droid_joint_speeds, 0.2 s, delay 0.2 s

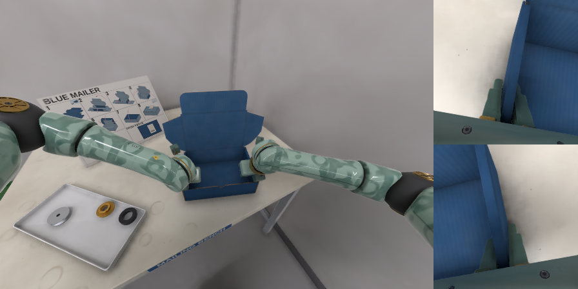R joints 75 37 -82 110 75 -96 95, 527 -131 25, 42 5 -91, 12 -99 1, 9. L joints 108 23 -123 117 74 -86 138, 500 119 33, 52 11 -85, 12 -99 -5, 12. Torso joints 275. Base. Head 0 42. Camera 172 1 497, 75 0 -67, 0 -100 0

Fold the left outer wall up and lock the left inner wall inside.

[0.00, 0.00, 0.00, 0.00, 0.00, 0.00, 0.00, 0.96, -0.04, 0.00, -0.01, -0.02, -0.04, 0.01, 0.01, 0.93, -0.001, 0.000, 0.000, 0.00, 0.00, 0.00]
